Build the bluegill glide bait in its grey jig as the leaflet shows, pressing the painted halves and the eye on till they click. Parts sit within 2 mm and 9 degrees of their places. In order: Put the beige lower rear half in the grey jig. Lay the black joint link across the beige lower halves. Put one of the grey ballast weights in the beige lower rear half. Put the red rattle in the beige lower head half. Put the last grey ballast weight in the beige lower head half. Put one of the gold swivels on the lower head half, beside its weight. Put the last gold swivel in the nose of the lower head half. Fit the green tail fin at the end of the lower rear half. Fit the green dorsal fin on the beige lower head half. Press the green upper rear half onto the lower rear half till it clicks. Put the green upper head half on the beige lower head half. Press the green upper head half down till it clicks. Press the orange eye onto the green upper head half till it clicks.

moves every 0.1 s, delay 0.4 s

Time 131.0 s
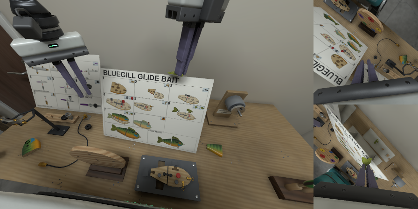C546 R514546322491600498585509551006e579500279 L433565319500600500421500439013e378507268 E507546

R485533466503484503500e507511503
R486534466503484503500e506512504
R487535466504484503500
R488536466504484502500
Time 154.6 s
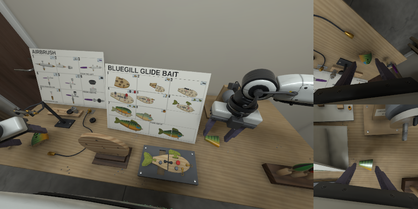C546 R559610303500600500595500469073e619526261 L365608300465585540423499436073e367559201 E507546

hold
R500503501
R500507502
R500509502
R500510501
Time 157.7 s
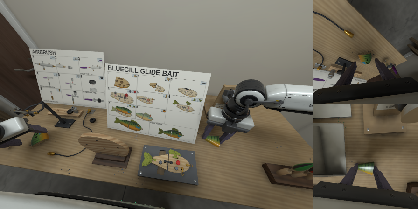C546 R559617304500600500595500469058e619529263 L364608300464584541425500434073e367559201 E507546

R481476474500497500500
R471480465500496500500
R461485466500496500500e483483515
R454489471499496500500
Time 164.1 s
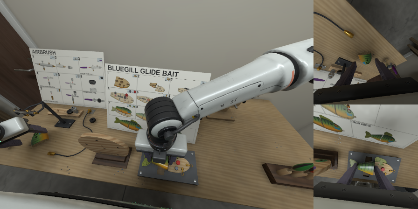C546 R500611279500600501599500488068e570519290 L364608300464584541425500434073e367559201 E507546

L499503501
L498507501
L498510501
L499511501
L500510501e501504501
L500510501
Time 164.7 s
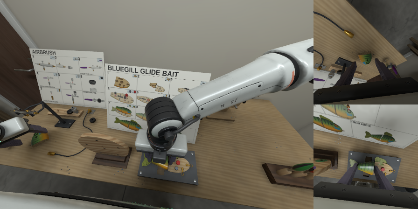C546 R500611279500600501599500488066e570519290 L364609300464584541425500434073e367559201 E507546

L500508500501499500500
L500506500
L500505499500500500500
L500503500
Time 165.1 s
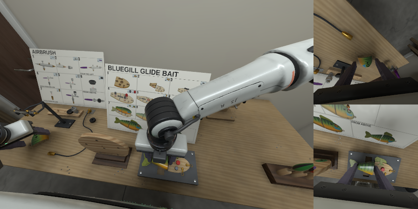C546 R500611279500600501599500488066e570519290 L364613301464584540425500434073e367559201 E507546

hold
hold
L500500500500500500460
L500500500500500500460
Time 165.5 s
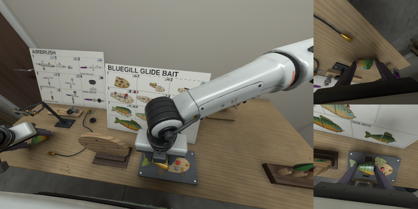C546 R500611279500600501599500488066e570519290 L364616301464584541425500434073e368560201 E507546

L500500500500500500460
L500500500500500500460
L500500500500500500490
L500500500500500500490
L500500500500500500490
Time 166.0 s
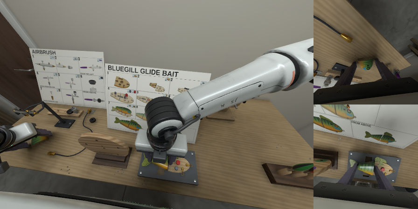C546 R500611279500600501599500488066e570519290 L364616301464584541425500434073e367560201 E507546

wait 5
R500497500 L500497500
R500494500 L500494500
R501490500 L500489500
R502487500500501500460e503490496 L501486499
R507483504500504500460 L508487496498503499500
R515480508500509500460 L517489492496507498500e501501497
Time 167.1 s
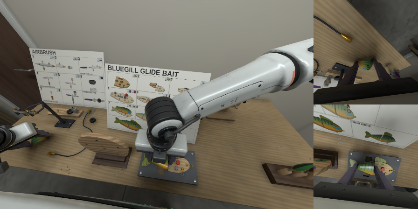C546 R500611279500600501599500488066e570519290 L364616301464584541425500434058e367559201 E507546

R526481513500515500500 L526487489494509496500e500501498
R535484517500520500460 L532483489494511495500e499499502
R540486519499522500481 L535482492493512495500e495497510
R541487520499522500500 L536482496493511494500e492496519
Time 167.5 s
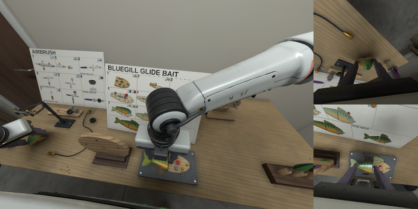C546 R501605280500600501599500485066e572515288 L365611300465585541424500435058e367559201 E507546

R540487521500521500500 L537482502494510494500e489492528
R541486522500520499500 L537481506494510494500e488489535
R542486521500520499500 L537479507494512495500e489487538
R542486522500519499500 L536478508495514496500
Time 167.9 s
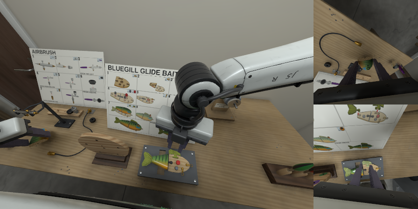C546 R515597287500600501591501458026e588512282 L378604296477590538414500448058e367558202 E507546

R541486522500518500500 L535477507496515496500
R540486525500518500500 L535476507496516496500
R538490529500519499500 L535476506496518497500
R533495534500519499500e503501496 L534476506497519497500
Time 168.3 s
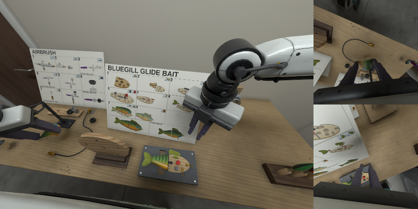C546 R531592296500600501576501435021e603511272 L393596297489594532408503461058e362554216 E507546

R526501539500519499500e496501505 L534476506498519497500
R518505544500518499500e489504515 L534476505499520497500
R510512547501516499500e482505522 L535478504500520497500
R502517549501515500500e476508527 L536479503500519496500
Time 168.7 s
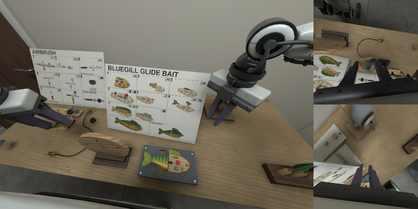C546 R551586308499600500551501414021e612513264 L410585301503596526401506487058e360545232 E507546

R496520549501514500500 L537481501499519496500
R493523548501513499500 L539483499499519495500
R492527547501512499500 L540486497500518495500
R491529543501510500500 L541489495500517495500
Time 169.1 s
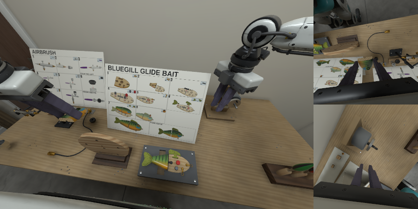C546 R560588327500600499526499403021e607515270 L426574303514597522402510517058e361537245 E507546

R492528533502508500500 L542493493500516495500e512484520
R494525523502505500500 L543496491501516494500e513485518
R497520513501503500500 L544502488502516494500e512489518
R498514506 L544508487502516494500e514492520
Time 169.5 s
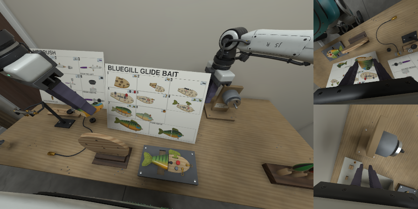C546 R558598348500600499505499400021e593522283 L443566303525596515412516544058e365528257 E507546

R499509502 L543514486504516495500
R499505501 L542519485505515495500
L541524484506514495500
L539528484506514495500e518500522
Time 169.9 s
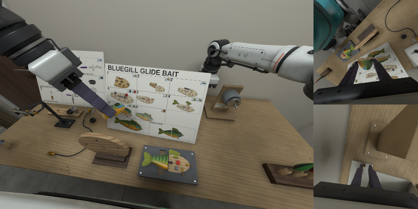C546 R556608358500600499496499400021e582530290 L462565299535593509427521565058e371522266 E507546

L536530483507516495500e518501521
L534531483508517496500
L531532484509519496500
L528533485509521496500
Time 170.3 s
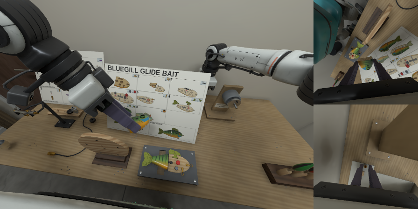C546 R556611359500600500495499400021e582532290 L479571294542591506443521580058e378520276 E507546

L524533486510522497500
L520532487510523497500
L515527489508520497500
L511521492506514498500e513510509
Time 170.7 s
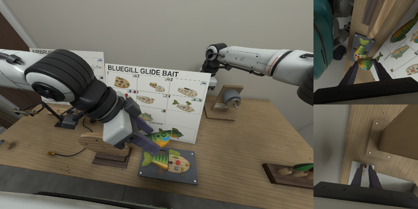C546 R555611359500600500495500400021e582532290 L495585286548587505466514593058e388522287 E507546

L507515495505509499500
L504510497503506499500
L502506498501503499500
L500503499501501500500
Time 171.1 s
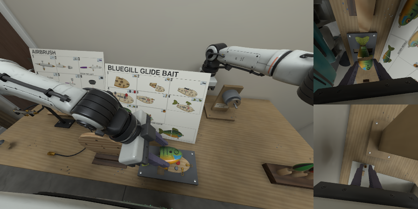C546 R555611359500600500496500400021e582532290 L505600280553585499503500600058e397529296 E507546

L500501500
L500501500500500500500
hold
L500500500
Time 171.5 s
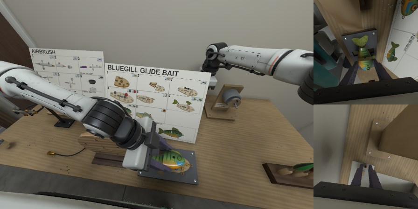C546 R555610359500600500496500400021e582531290 L508604278555584497513495599058e400531298 E507546

hold
hold
L503500499
L507501498
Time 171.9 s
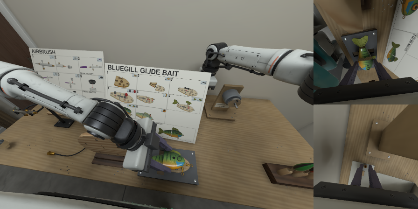C546 R555610359500600500496500400021e582531290 L508605278554584498513494599058e400532298 E507546

L508501498
L508501498
L508501498
L507501498
L504502499499500499500
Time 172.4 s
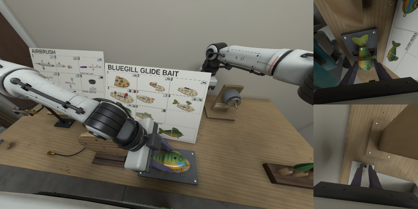C546 R555610359500600500496500400021e582531290 L509605278554584498513494599058e402532299 E507546

L501503500
L500503500
L500503500
L500504500
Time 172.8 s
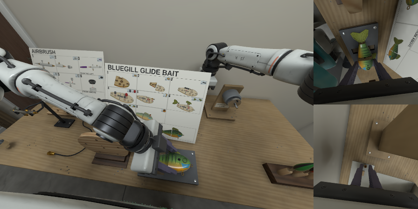C546 R555610359500600500496500400021e582531290 L513606277554584498513494599058e406532301 E507546

L500504500
L500503500
L500503500
L500503500
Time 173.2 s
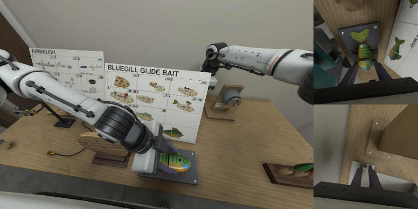C546 R555610359500600500496500400021e582531290 L513607277555583497513495599058e406534301 E507546

L500503501
L500503500
L500502500
hold
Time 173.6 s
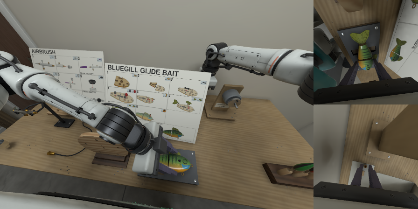C546 R555610359500600500496500400021e582531290 L513608277555583497513495599058e406535301 E507546

hold
hold
hold
L500501500
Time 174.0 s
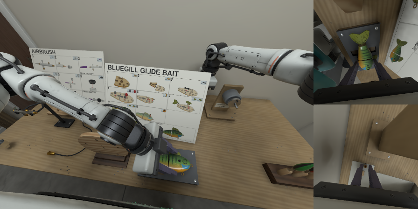C546 R555610359500600500496500400021e582531290 L513609277555583497513495599058e406535301 E507546

hold
L500500500500500501510
L500500500500500501508
hold
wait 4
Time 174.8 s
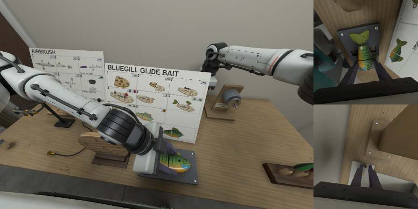C546 R555610359500600500496500400021e582531290 L513609277555584497513495599058e407535301 E507546

hold
L500498500500500504500
L501496500501500508500
L503495500501500513500
L504496500501500517500
L504496500501500518500
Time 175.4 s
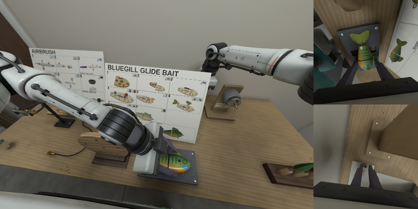C546 R555610359500600500496500400021e582531290 L513609277554584497513495599066e407535301 E507546

L504496499501500519460
L504497499501500519460
L503499499501500518460
L503500500501500514460
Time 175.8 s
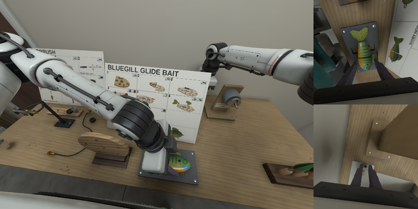C546 R555610359500600500496500400021e582531290 L514608277541591498514496599066e421526304 E507546

L502501500501500511460
L501501500501500506500
hold
L500502500
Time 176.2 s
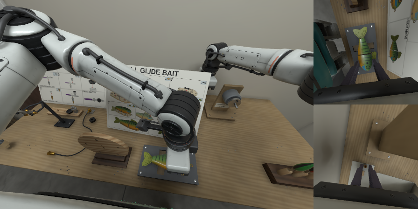C546 R555610359500600500496500400021e582531290 L516606277510599499515500599041e441519304 E507546

L500504500
L500505500
L500504500
L500504500
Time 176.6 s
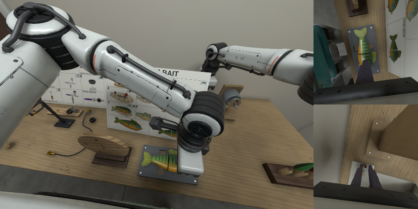C546 R555610359500600500496500400021e582531290 L516606276500600500515500599000e449519303 E507546

L500505500
L500506499
L500507499
L500509499e503501500
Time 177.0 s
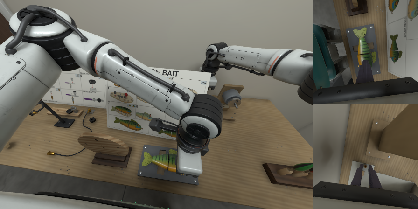C546 R555610359500600500496500400021e582531290 L516608277500600500515500599000e449519304 E507546

L500510499
hold
hold
hold
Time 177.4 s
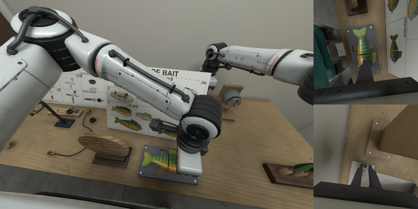C546 R555610359500600500496500400021e582531290 L517608277500600501515499599000e450520304 E507546

hold
L500508499
L500505499
L499501499
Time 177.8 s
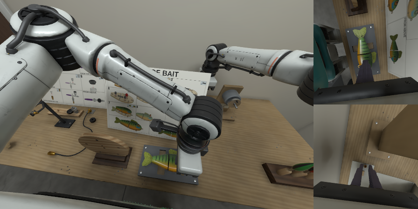C546 R555611359500600500496500400021e582532290 L517609277500600501515499599000e450519304 E507546

L499498499
L500495499
L500493500
hold
L500499500
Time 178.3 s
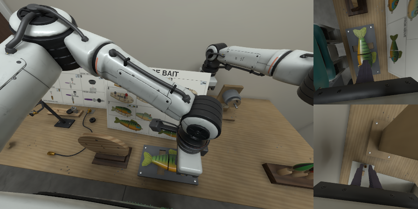C546 R555611359500600500496500400021e582532290 L516608277500600500515500599000e450519303 E507546

hold
hold
R498503500
R496505500
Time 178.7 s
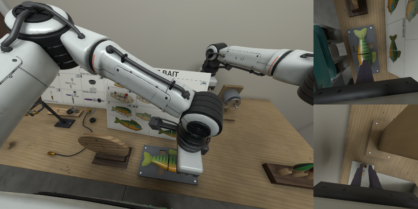C546 R555610359500600500496500400021e582532290 L516607277500600500515500599000e449518303 E507546

R495507501
R496508501
R498508500
R500507500
R500506500
R500505500
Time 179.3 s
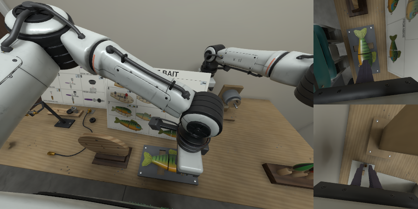C546 R554612359500600500496500400021e581533290 L516607277500600500515500599000e449518303 E507546

R500503500
R500502500
R500501500500500500479
hold
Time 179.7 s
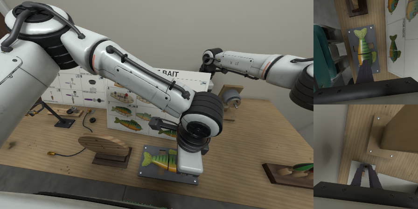C546 R553615359500600500495500400021e580534291 L516607276500600500515500599000e449518303 E507546

hold
hold
hold
hold
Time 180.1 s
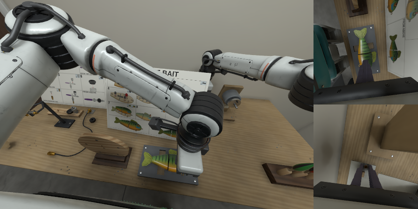C546 R554616359500600500495500400021e580535291 L516607277500600500515500599000e449518303 E507546

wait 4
R500497500 L500498500
R500494500 L500497500
R500489500 L500495500
R501485499 L499492501500499500519
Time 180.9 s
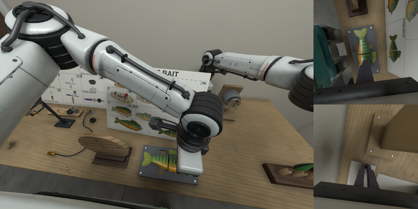C546 R553616359500600500496500400010e580535291 L516607277500600500515500599000e449518303 E507546

R502479493 L494484503500496500500
R503474485 L487477506500493500500
R505469473e528472483 L475476512500487500500e468484497
R506467462500501500500 L465479518500481500500e457485496
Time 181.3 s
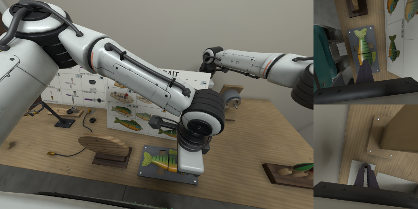C546 R553613359500600500496500400010e580533290 L516605277500600500515500599000e449518303 E507546

R505469455 L460482521500478501500e452488494
R504475451 L459483521500478501500
R499483448499501500500 L459483521500478501500
R493490447500502500500 L459484521500478501500
